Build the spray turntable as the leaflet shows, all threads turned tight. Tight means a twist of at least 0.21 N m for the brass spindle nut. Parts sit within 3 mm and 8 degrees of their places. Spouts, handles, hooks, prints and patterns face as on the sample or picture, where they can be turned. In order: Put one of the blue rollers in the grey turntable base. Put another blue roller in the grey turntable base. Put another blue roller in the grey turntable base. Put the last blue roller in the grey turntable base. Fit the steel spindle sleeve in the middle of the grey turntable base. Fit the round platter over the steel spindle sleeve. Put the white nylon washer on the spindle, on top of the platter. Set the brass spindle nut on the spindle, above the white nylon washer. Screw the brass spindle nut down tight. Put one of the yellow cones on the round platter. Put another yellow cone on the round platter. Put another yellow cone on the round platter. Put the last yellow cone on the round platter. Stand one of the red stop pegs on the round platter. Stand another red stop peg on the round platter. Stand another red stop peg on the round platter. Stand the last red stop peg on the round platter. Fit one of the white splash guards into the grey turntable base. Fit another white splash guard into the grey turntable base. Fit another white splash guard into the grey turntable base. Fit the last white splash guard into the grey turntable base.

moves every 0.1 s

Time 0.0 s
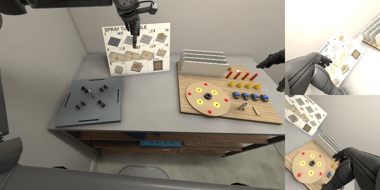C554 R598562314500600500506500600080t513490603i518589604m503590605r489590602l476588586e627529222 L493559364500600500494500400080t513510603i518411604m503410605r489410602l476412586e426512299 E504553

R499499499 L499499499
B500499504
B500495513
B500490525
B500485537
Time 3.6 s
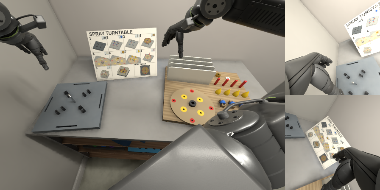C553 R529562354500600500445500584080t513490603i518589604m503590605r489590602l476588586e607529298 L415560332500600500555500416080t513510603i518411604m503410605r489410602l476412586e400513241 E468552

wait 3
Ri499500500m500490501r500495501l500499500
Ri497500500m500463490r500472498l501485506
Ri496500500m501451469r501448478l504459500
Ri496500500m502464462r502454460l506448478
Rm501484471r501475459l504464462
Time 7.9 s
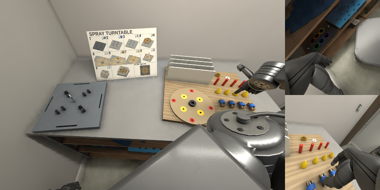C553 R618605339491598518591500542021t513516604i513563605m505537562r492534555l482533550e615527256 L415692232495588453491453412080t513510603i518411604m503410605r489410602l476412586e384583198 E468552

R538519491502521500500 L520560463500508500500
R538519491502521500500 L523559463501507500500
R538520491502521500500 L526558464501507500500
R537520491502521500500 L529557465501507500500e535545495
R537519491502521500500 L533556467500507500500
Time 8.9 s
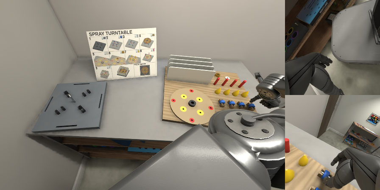C553 R647621334503597525599500488021t513516604i513563605m505537562r492534555l482533550e618536262 L438737208487588455475453415080t513510603i518411604m503410605r489410602l476412586e413617196 E468552

R505502498
hold
hold
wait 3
R498499499
R498498499
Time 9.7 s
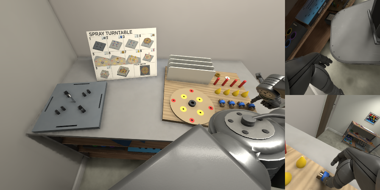C553 R648621333504597526599500486021t513516604i513563605m505537562r492534555l482533550e618537263 L439738207487588455475453415080t513510603i518411604m503410605r489410602l476412586e415618195 E468552

hold
hold
hold
R500509500500501500500
R500519501
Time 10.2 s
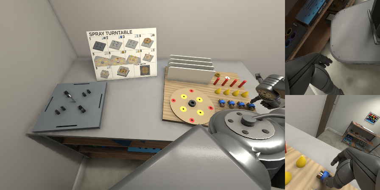C553 R648622333504597526599500485021t513516604i513563605m505537562r492534555l482533550e618537263 L439738207487589455475453415080t513510603i518411604m503410605r489410602l476412586e415618195 E468552

R500525501
R499525501500501500500
R499517500
hold
hold
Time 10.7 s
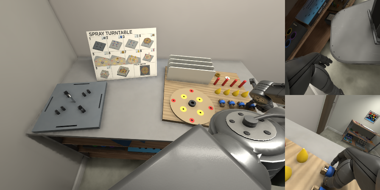C553 R648630334504597526599500485021t513516604i513563605m505537562r492534555l482533550e619541267 L439738207487588455475453415080t513510603i518411604m503410605r489410602l476412586e415618195 E468552

hold
hold
Rt500505500i500496500
hold
Rt500505500i500496500
Rt500504500i500496500
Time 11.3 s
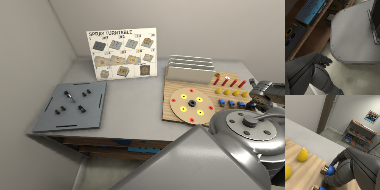C553 R648630334504597526599500484015t513520605i513559605m505537562r492534555l482533550e619541267 L439738207487588455475453415080t513510603i518411604m503410605r489410602l476412586e415618195 E468552

Rt500499500i500496500
Ri500496500
Rt500502500i500499500
Rt500508499i500496499m500500499r500500499l500500499
Rt501513497i501492498m500500497r500500498l500500498
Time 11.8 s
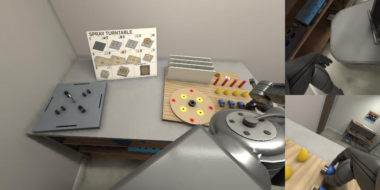C553 R648630334504597526599500485013t513521605i513556605m505537562r492533555l482533550e619541267 L439738207487588455475453415080t513510603i518411604m503410605r489410602l476412586e415618195 E468552

Rt501513497i501489497r500500497l501500498
R500496499m500500497l501500498
R500490499t501513497i502488497m500500497r500500498l501501498
R496482501500499500500i502489497r500500498
R490474505500497500500m500500497r500500498l500500498e499492489
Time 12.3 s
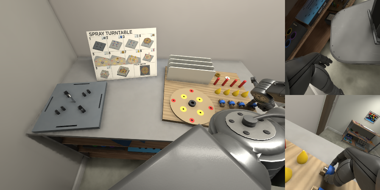C553 R647627334504597525599500485011t513522605i513556605m505537557r492534551l482534547e618540266 L439738207487588455475453415080t513510603i518411604m503410605r489410602l476412586e415618195 E468552

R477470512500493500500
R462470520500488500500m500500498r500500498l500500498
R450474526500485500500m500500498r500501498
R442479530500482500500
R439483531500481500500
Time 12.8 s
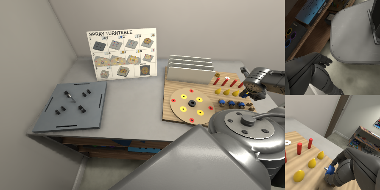C553 R630616343500597526600500503011t513522605i513556605m505537554r492534549l482534544e618537266 L439738207487588455475453415080t513510603i518411604m503410605r489410602l476412586e416619195 E468552

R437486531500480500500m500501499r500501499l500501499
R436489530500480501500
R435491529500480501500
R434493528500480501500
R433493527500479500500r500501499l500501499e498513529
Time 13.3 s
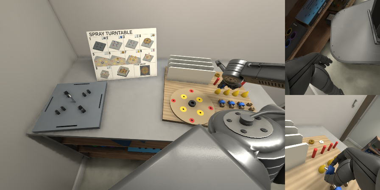C553 R604613355492597524595500531012t513522605i513556605m505538553r492535548l482535543e617538275 L439738207487588455475453415080t513510603i518411604m503410605r489410602l476412586e416619195 E468552

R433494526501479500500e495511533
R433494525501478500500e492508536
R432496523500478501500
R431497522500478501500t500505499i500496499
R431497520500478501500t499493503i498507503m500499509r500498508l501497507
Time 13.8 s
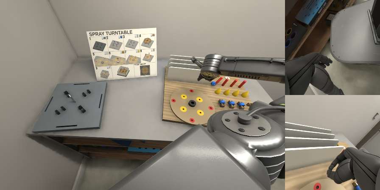C553 R579611363486597521583500555000t514534602i515545602m505538553r492536547l482536543e614543290 L439738207487588455475453415080t513510603i518411604m503410605r489410602l476412586e416619195 E468552

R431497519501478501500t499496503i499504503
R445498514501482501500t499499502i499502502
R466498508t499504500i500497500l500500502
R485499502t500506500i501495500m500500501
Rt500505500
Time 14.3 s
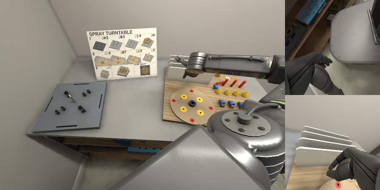C553 R559610368481597518569500572000t512534605i514547606m505537562r492534555l482533550e610548300 L439738207487588455475453415080t513510603i518411604m503410605r489410602l476412586e416618195 E468552

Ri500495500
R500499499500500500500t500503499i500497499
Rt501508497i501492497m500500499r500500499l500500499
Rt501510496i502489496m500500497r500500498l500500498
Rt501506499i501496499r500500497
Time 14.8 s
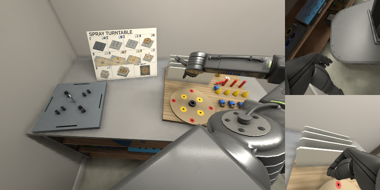C553 R559610369481597518569500572000t512534605i514542605m505537560r492534554l482533548e610548300 L439738207487588455475453415080t513510603i518411604m503410605r489410602l476412586e416618195 E468552

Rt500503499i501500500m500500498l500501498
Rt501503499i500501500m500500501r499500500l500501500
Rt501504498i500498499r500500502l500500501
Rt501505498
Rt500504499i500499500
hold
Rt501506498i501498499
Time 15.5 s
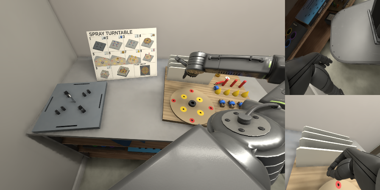C553 R559610369481597518569500572000t512534605i514543605m505537561r492534554l482533549e610548300 L439738207487588455475453415080t513510603i518411604m503410605r489410602l476412586e416618195 E468552

Rt501507498i501496498m500500499r500500499l501500499
Ri501495498m500500498r500501498
R501498498500498500500t500504499i500497499r500500499
R504496495499493499500t500494500i499505501m500500501
R507494492498488498500t500483500i498516501m500500503r500500502l500500501
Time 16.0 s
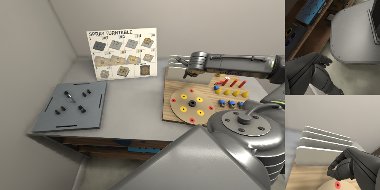C553 R559610368481597516566500575000t512533604i514546606m505537560r492534553l483533548e610548299 L439738207487588455475453415080t513510603i518411604m503410605r489410602l476412586e416618195 E468552

R511494489498483497500t500480500i498519500
R514495488497479496500t500485500l500500502
R516496488497477495500r500500501
R517497488497476495500
R517498489498476495500t501500500
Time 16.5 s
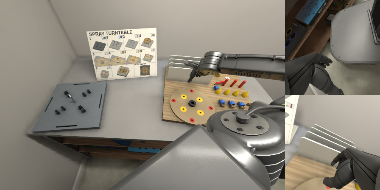C553 R565609364483598508544500590022t512515605i513564606m505537562r492534555l482533550e614541290 L439738207487588455475453415080t513510603i518411604m503410605r489410602l476412586e416619195 E468552

R518499490498476495500i500499500
R518499491499476495500
R518499492499475495500
R519499493499475495500
R519499494500476494500
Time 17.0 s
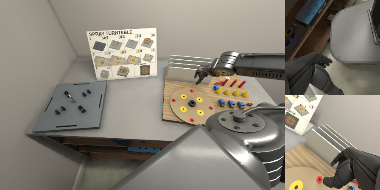C553 R572609360489599501511501599021t513516605i513563606m505537562r492534555l482533550e615534281 L439738207487588455475453415080t513510603i518411604m503410605r489410602l476412586e416619195 E468552

R519500494500476494500e497483490
R519500495500476494500
R520500496501476494500
R521500497502476494500
R521500499502476494500e499495496
